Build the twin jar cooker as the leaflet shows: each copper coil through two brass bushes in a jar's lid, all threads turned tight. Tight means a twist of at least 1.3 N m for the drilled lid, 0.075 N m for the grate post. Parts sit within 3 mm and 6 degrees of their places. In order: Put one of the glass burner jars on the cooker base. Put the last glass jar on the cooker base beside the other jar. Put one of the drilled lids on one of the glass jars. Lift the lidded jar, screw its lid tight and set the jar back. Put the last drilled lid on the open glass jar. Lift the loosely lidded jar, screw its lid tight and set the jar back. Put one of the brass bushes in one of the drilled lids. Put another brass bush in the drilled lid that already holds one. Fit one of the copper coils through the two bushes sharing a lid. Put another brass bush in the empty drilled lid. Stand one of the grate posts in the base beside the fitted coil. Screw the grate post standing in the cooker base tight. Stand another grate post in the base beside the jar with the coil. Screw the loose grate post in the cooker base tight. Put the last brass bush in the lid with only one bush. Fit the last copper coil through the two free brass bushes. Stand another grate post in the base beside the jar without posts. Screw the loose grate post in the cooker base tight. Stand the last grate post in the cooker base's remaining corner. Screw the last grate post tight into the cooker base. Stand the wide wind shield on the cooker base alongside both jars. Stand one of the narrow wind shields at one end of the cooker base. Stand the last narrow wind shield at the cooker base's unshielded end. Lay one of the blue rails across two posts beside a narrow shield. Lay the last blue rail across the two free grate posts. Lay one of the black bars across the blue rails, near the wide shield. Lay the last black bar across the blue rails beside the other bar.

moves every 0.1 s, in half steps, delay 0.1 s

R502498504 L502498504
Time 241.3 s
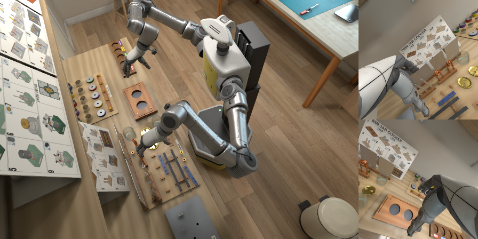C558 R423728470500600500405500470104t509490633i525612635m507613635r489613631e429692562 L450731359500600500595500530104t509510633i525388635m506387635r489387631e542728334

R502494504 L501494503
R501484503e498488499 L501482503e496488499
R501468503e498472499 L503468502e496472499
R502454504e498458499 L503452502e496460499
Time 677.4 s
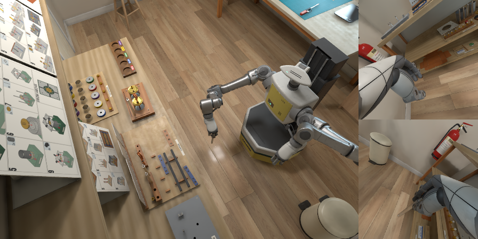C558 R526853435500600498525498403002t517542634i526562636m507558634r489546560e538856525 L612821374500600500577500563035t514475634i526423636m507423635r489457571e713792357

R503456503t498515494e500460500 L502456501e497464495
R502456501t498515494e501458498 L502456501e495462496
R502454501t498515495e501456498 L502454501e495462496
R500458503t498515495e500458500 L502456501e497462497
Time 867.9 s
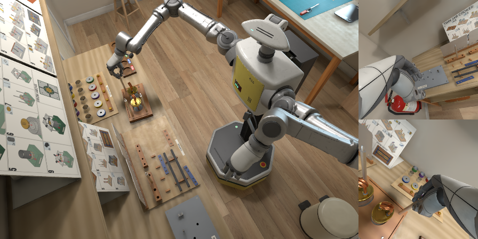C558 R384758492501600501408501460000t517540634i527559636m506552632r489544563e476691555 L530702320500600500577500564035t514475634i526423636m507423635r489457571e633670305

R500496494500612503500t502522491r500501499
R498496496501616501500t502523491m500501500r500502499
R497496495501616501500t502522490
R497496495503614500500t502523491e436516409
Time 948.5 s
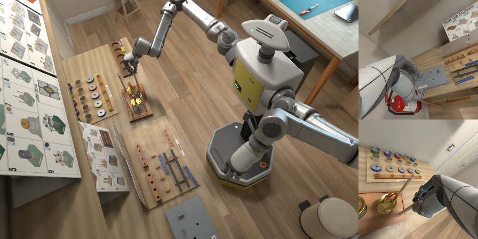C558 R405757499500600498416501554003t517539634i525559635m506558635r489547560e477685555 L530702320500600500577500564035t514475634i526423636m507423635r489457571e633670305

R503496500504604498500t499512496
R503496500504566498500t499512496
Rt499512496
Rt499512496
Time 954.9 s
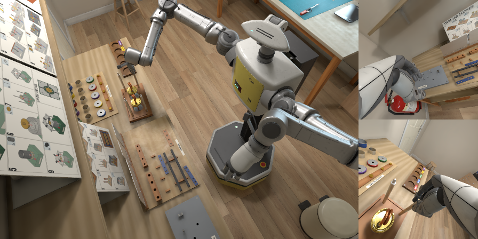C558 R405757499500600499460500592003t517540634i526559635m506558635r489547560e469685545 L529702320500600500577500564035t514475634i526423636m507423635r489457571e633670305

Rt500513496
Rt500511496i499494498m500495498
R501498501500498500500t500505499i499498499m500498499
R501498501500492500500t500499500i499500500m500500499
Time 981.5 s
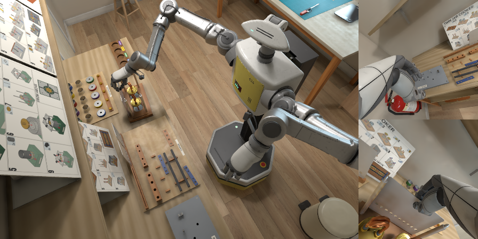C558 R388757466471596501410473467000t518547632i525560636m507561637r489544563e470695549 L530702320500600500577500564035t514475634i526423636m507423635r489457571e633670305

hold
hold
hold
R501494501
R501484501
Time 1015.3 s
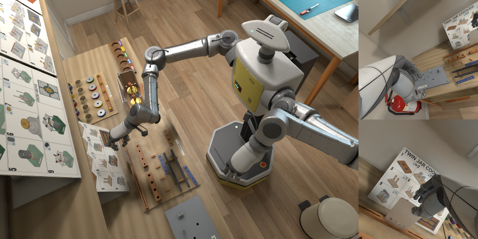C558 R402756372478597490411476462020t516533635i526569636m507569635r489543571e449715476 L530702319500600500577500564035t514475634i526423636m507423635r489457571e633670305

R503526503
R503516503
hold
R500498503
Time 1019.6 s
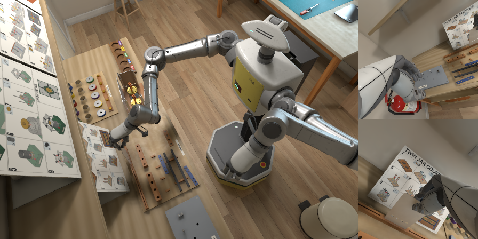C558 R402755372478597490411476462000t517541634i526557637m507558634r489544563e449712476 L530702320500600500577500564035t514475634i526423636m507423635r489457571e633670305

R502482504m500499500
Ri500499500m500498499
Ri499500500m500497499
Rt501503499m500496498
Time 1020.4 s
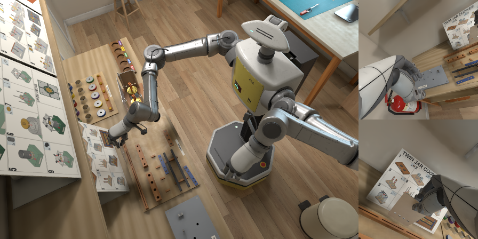C558 R402750375478597491409476466000t517541634i525556636m507556633r489544563e449710478 L530702319500600500577500564035t514475634i526423636m507423635r489457571e633670305

R519470557501538499500
R518482556501542499500e500486497
R517492550501542499500
R516498549501542499500
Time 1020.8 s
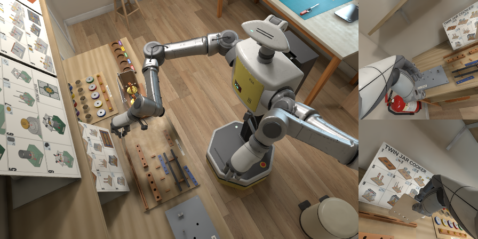C558 R405746384477597496404476488000t517541634i525556636m507556633r489544563e449708480 L530702320500600500577500564035t514475634i526423636m507423635r489457571e633670305

R516498549503542497500
R517500550503542497500
R519498548503542500500e502486486
R516500549503542500500e502464489
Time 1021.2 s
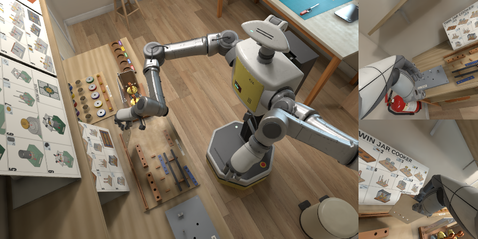C558 R409745395478597503404478519000t517541634i525556636m507556633r489544563e449708478 L530702320500600500577500564035t514475634i526423636m507423635r489457571e633670305

R514496550501542499500e502452489 Le496502496
R516496549503542497500e504450493
R516496549503542497500e505450491
R514498550503542497500e506452490
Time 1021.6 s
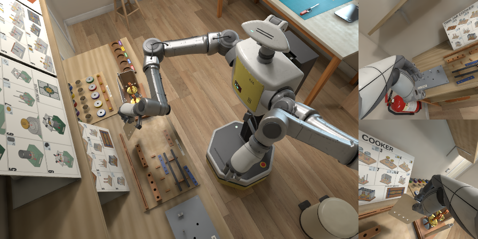C558 R412745405480598510414478545000t517541634i525556636m507556633r489544563e449698478 L530702320500600500577500564035t514475634i526423636m507423635r489457571e633670305

R514498550501544499500e509444490
R512500553501544499500e511442491
R510502555501542499500e511448494
R508506558500542497500e508460499
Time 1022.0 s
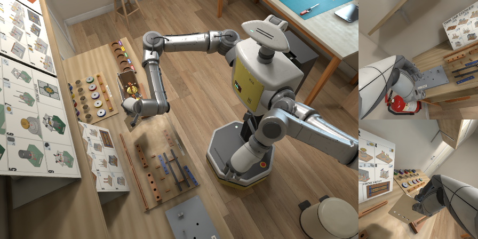C558 R414746415485598515431478569000t517541634i525556636m507556633r489544563e451687477 L530702319500600500577500564035t514475634i526423636m507423635r489457571e633670305

R504508559500542497500e507468501
R501510562500542497500e507468501
R498512565501540499500e510464501
R494512567501534499500e512460508
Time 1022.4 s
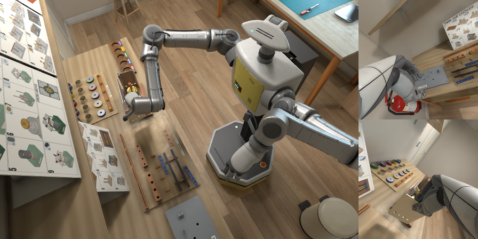C558 R415748427491598518453479586000t517541634i525556636m507556633r489544563e453679479 L530702320500600500577500564035t514475634i526423636m507423635r489457571e633670305

R491512567501526499500e512462511
R490510560e511464512
R489508549500506500500e509472511
R492502527e504486504
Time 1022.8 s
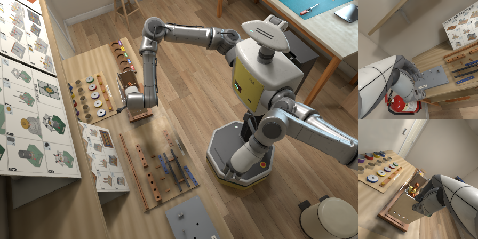C558 R413751439494598520466479592000t517541634i525556636m507556633r489544563e455672482 L530702320500600500577500564035t514475634i526423636m507423635r489457571e633670305

R498500511e501498499
hold
hold
R503498503496502499500e501496499
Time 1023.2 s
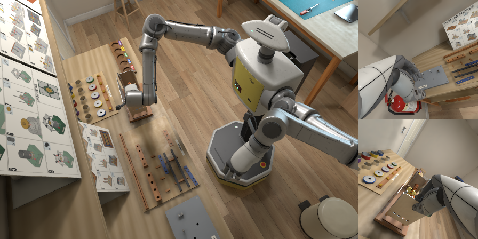C558 R412752441495598520467479592000t517541634i525556636m507556633r489544563e455671482 L530702319500600500577500564035t514475634i526423636m507423635r489457571e633670305

R503498505493502499500e504488501
R505498507491500498500
R505498507493500499500e504488504
R503498505491502498500e504490504
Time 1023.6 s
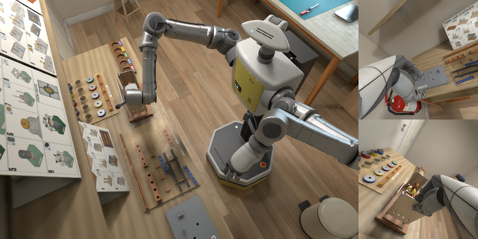C558 R413752442496599516467484593000t517541634i525556636m507556633r489544563e456668484 L530702320500600500577500564035t514475634i526423636m507423635r489457571e633670306

R503498505493502499500
R502500504496500499500
R502498504
hold
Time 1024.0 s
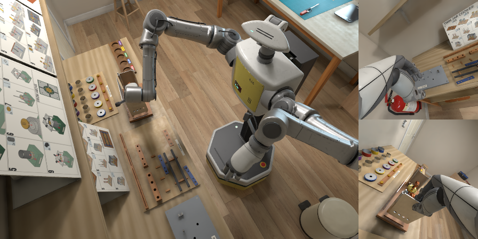C558 R413752442496599512468487594000t517541634i525556636m507556633r489544563e457667485 L530702320500600500577500564035t514475634i526423636m507423635r489457571e633670305

hold
R499498501493500499500
R496496502489498498500
hold
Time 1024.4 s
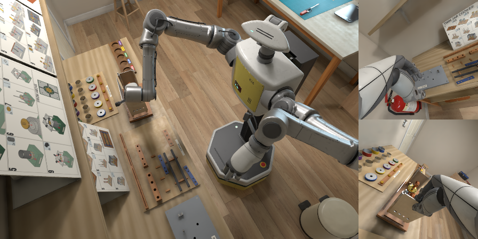C558 R413752442497600509467490594000t517541634i525556636m507556633r489544563e457667487 L530702319500600500577500564035t514475634i526423636m507423635r489457571e633670305

R500498503496500499500
hold
hold
hold
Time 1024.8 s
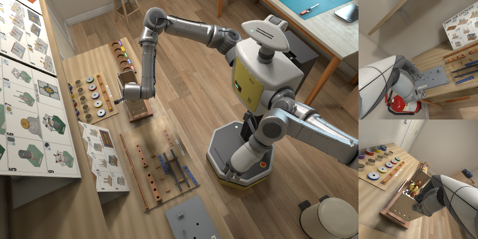C558 R413752442498600506467493594000t517541634i525556636m507556633r489544563e457667488 L530702320500600500577500564035t514475634i526423636m507423635r489457571e633670305

hold
hold
R502500504
hold
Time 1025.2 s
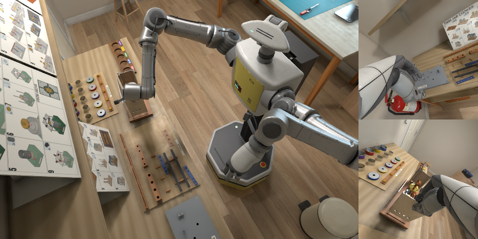C558 R413752441498600506467493594000t517541634i525556636m507556633r489544563e457667488 L530702320500600500577500564035t514475634i526423636m507423635r489457571e633670305

hold
hold
R494504500502500491500
R489508498502500483500
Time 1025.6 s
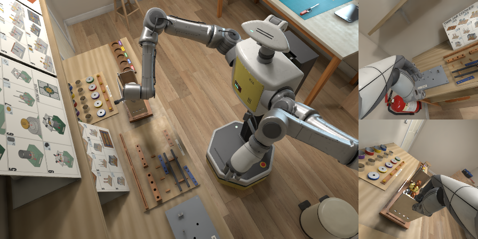C558 R413752442498600506467493594000t517541634i525556636m507556633r489544563e456668487 L530702320500600500577500564035t514475634i526423636m507423635r489457571e633670305

R487512497502500483500
R491510498502500489500
hold
hold
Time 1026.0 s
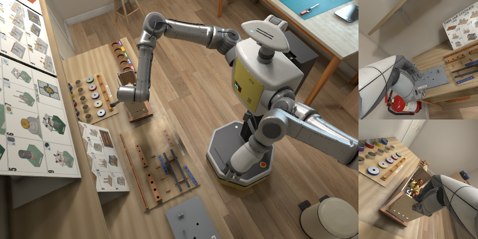C558 R410755441509599508467495594000t517541634i525556636m507556633r489544563e455671484 L529702319500600500577500564035t514475634i526423636m507423635r489457571e633670305

hold
hold
R501502499
R502502494
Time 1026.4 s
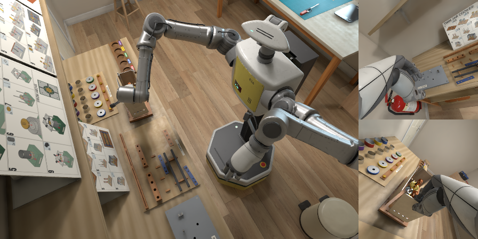C558 R411754441509599508466495594000t517541634i525556636m507556633r489544563e455671484 L530702320500600500577500564035t514475634i526423636m507423635r489457571e633670305

R504502496
hold
hold
hold
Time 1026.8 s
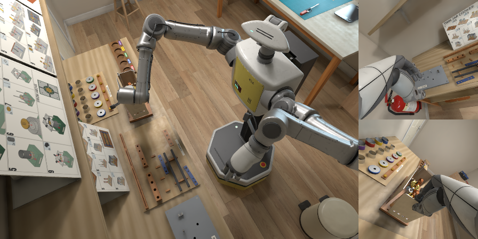C558 R411755439509599508466495594000t517541634i525556636m507556633r489544563e455672483 L530702319500600500577500564035t514475634i526423636m507423635r489457571e633670305

hold
hold
hold
hold
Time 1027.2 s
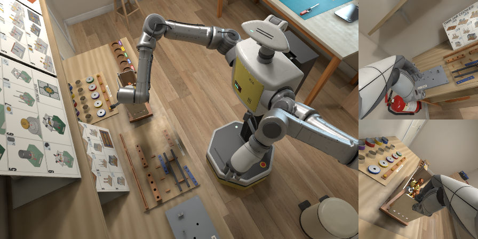C558 R411755440509599508466495594000t517541634i525556636m507556633r489544563e455672483 L530702320500600500577500564035t514475634i526423636m507423635r489457571e633670305

hold
hold
hold
hold
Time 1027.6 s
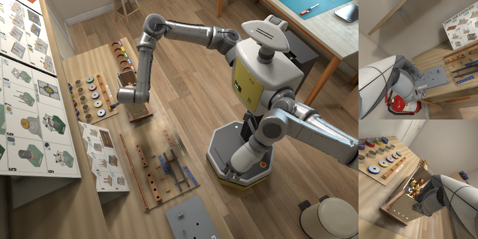C558 R411755440509599508466495594000t517541634i525556636m507556633r489544563e455672483 L530702320500600500577500564035t514475634i526423636m507423635r489457571e633670305

hold
hold
R502498504
hold
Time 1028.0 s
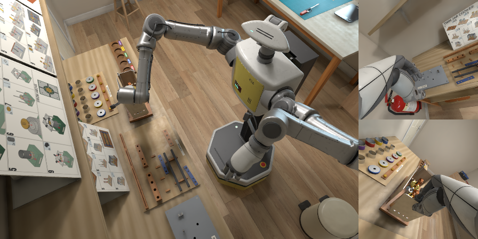C558 R411755440509599508466495594000t517541634i525556636m507556633r489544563e455672483 L530702320500600500577500564035t514475634i526423636m507423635r489457571e633670305

R500498506
hold
R500498506
R500498506
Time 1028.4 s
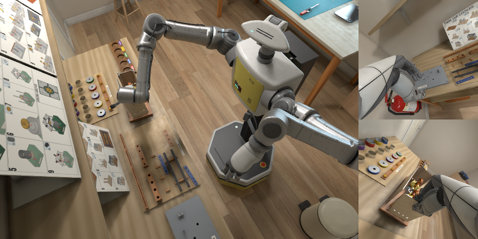C558 R411755440509599508466495594000t517541634i525556636m507556633r489544563e455672484 L530702320500600500577500564035t514475634i526423636m507423635r489457571e633670305

R500498506
R500500506
hold
hold
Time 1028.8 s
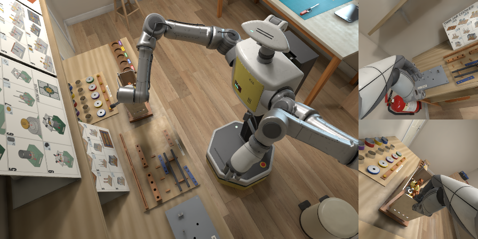C558 R411755441509599508466495594000t517541634i525556636m507556633r489544563e455672484 L530702320500600500577500564035t514475634i526423636m507423635r489457571e633670305

hold
hold
R501498501
hold
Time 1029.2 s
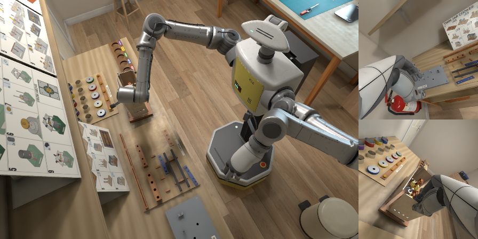C558 R411755441509599508466495594000t517541634i525556636m507556633r489544563e455672484 L530702320500600500577500564035t514475634i526423636m507423635r489457571e633670305

R501498501
hold
hold
hold
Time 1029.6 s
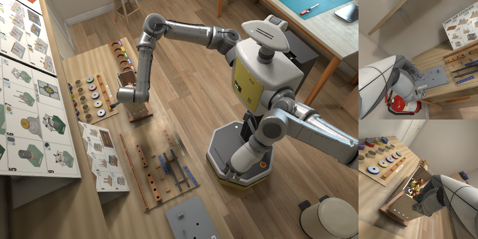C558 R411755440509599508466495594000t517541634i525556636m507556633r489544563e455672484 L530702320500600500577500564035t514475634i526423636m507423635r489457571e633670305

R503498503
hold
R501498501
hold
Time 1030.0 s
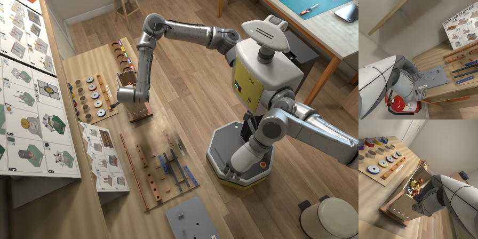C558 R411755440509599508466495594000t517541634i525556636m507556633r489544563e455672484 L530702320500600500577500564035t514475634i526423636m507423635r489457571e633670305

hold
hold
hold
R503500503
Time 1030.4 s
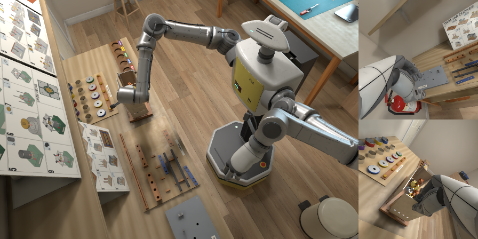C558 R411755440509599508466495594000t517541634i525556636m507556633r489544563e455672484 L530702320500600500577500564035t514475634i526423636m507423635r489457571e633670305

hold
R501500501
R500500503
hold
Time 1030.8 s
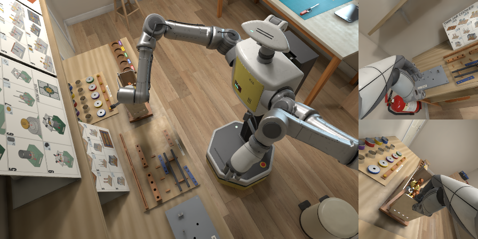C558 R411756440509599508466495594000t517541634i525556636m507556633r489544563e455672484 L530702320500600500577500564035t514475634i526423636m507423635r489457571e633670305

R502500504
R503502503
hold
R501502501
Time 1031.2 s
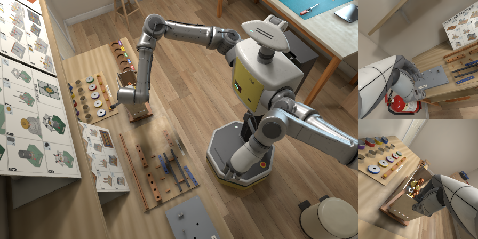C558 R411756440509599508466495594000t517541634i525556636m507556633r489544563e455672484 L530702320500600500577500564035t514475634i526423636m507423635r489457571e633670305

R500502503
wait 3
R500498503
R500496503
hold
R502496504
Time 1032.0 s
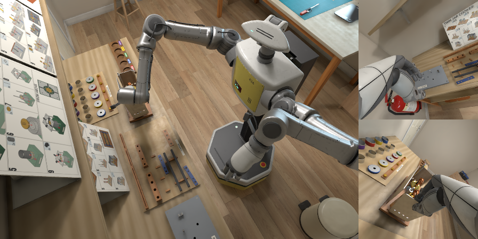C558 R411756440509599508466495594000t517541634i525556636m507556633r489544563e455672483 L530702320500600500577500564035t514475634i526423636m507423635r489457571e633670305

hold
R502496504
hold
hold
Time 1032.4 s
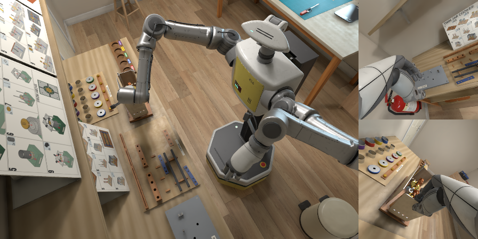C558 R411756440509599508466495594000t517541634i525556636m507556633r489544563e455672484 L530702320500600500577500564035t514475634i526423636m507423635r489457571e633670305

hold
hold
R502500504
hold
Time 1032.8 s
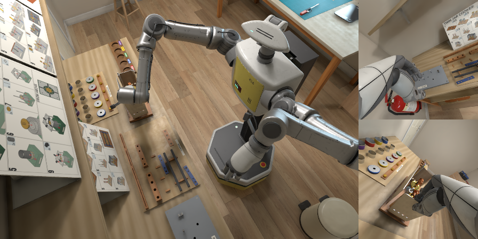C558 R411756440509599508466495594000t517541634i525556636m507556633r489544563e455672484 L530702320500600500577500564035t514475634i526423636m507423635r489457571e633670305

R502502504
hold
hold
R501500501
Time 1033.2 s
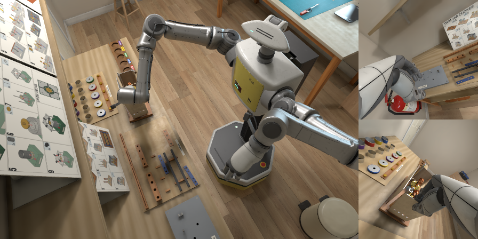C558 R411756440509599508466495594000t517541634i525556636m507556633r489544563e455672484 L530702320500600500577500564035t514475634i526423636m507423635r489457571e633670305

R501502501
hold
R502502504
hold
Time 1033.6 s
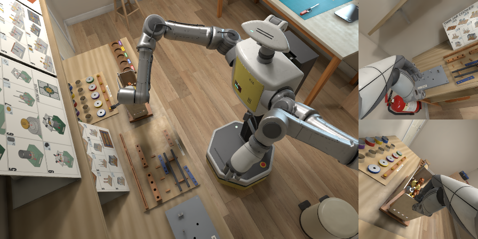C558 R411757440509599508466495594000t517541634i525556636m507556633r489544563e455673484 L530702320500600500577500564035t514475634i526423636m507423635r489457571e633670305

hold
hold
R495498503499500499500
R492500503498502496500
